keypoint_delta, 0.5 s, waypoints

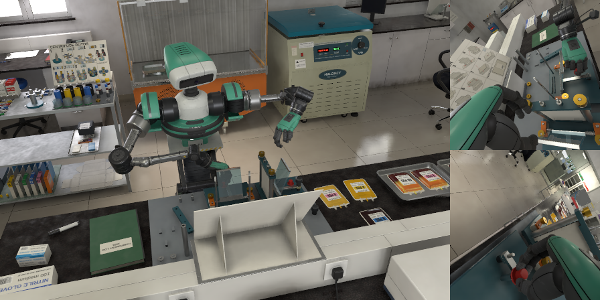R -53 1097 1485, 18 96 -21, 89 -7 45, 8, tips 13 34 124, 24 57 124, 7 57 125, -10 44 56, -22 42 51. L 217 873 1464, -1 100 0, 74 1 67, 35, tips 15 -22 125, 24 -72 125, 6 -72 125, -10 -40 66, -22 -39 60. Base. Camera 1187, -2 52 85, 100 4 0

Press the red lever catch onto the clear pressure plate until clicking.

R501503503506500502491501495t506526489i497490496m498486492r500500500l500500500 L499500499505500505499500498t500500500m500500500l500500499 B500500500
